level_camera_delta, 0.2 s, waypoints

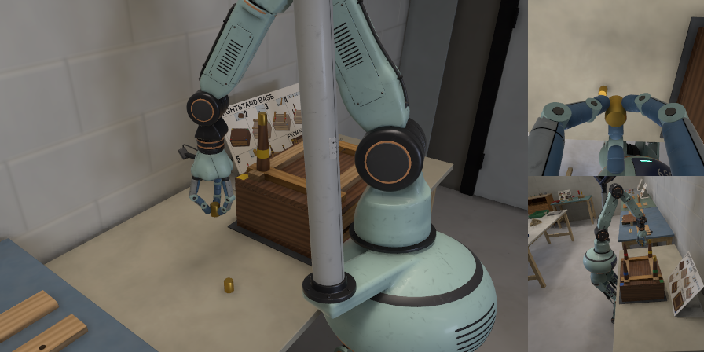R -123 562 909, -1 100 0, 92 1 40, 18, tips 0 -16 146, 14 8 146, -16 9 146. Base. Camera 752, -1 47 88, 100 1 0

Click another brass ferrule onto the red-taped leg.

R545469514500500499485t500512494i485491491m515491492
